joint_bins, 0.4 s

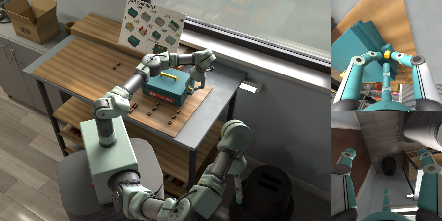R joints -24 132 57 96 -99 135 80, 377 -319 1274, 0 0 -100, 0 100 0, 142, tips 0 -82 147, 71 41 147, -71 41 147. L joints 97 42 -100 55 -139 128 -82, 564 464 981, -20 21 -96, 65 -70 -29, 24, tips 0 21 146, 16 -11 146, -16 -10 146. Torso joints 356. Base. Camera -29 -919 2340, 21 66 -72, 95 -32 -2

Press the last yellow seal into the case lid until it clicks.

128 128 128 128 128 128 128 255 128 128 128 128 128 128 128 128 128 122 128 131 129 129 122 133 52 128 127 128 127 129 128 129 129 128 128 128 128 128
